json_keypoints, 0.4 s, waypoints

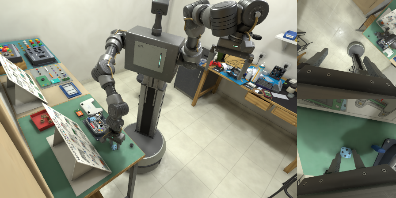R 579 10 14, 0 0 -100, -8 -100 0, 36. L 481 412 617, 0 0 -100, 0 -100 0, 110. Camera 1126 328 914, -74 -21 -63, -37 92 12
{"right": {"points": [578.8, 9.9, 134.3, 581.1, 37.9, 14.3, 576.5, -17.7, 14.2]}, "left": {"points": [481.2, 411.9, 736.6, 481.2, 346.9, 616.6, 481.2, 476.9, 616.6]}}

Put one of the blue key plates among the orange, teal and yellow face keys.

{"right": {"points": [576.4, 2.5, 170.1, 576.2, 28.5, 50.2, 576.7, -23.3, 50.1]}, "left": {"points": [481.3, 411.9, 736.5, 481.3, 346.9, 616.5, 481.2, 476.9, 616.5]}}
